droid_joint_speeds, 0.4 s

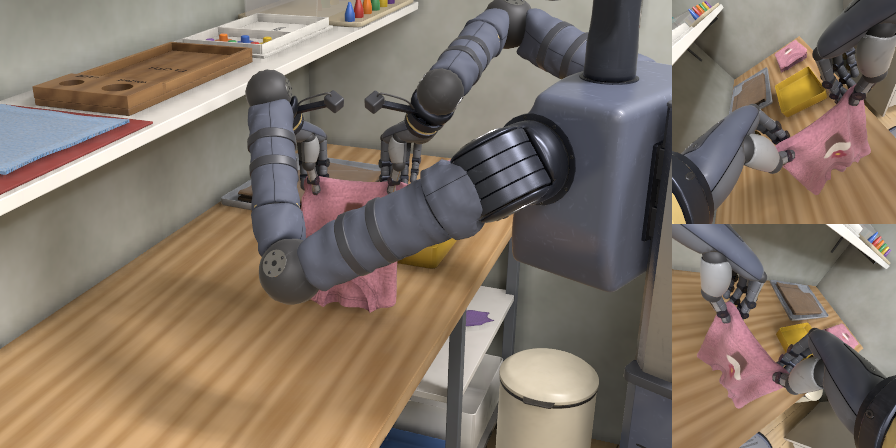R joints 107 5 -96 117 73 -102 140, 419 47 252, 9 11 -99, 89 -47 2, 3, tips 17 35 125, 21 54 126, 4 52 126, -13 47 122, -28 49 110. L joints 52 29 -25 102 76 -99 -12, 518 126 251, -11 -8 -99, -45 89 -2, 4, tips 15 -33 125, 22 -53 126, 5 -52 126, -13 -48 122, -28 -49 110. Torso joints 723. Base. Camera -564 1144 798, 66 -65 -39, -70 -71 -2

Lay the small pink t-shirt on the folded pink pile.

[0.08, 0.20, 0.07, 0.08, -0.07, 0.16, -0.49, 1.00, 0.000, 0.000, 0.000, 0.000, 0.000, 0.000, 0.000, 0.000, 0.000, 0.000, 0.000, 0.000, 0.000, 0.000, 0.000, -0.01, 0.09, 0.10, 0.23, -0.11, 0.02, 0.42, 1.00, 0.000, 0.000, 0.000, 0.000, 0.000, 0.000, 0.000, 0.000, 0.000, 0.000, 0.000, 0.000, 0.000, 0.000, 0.000, 0.000, 0.000, 0.000, 0.000]
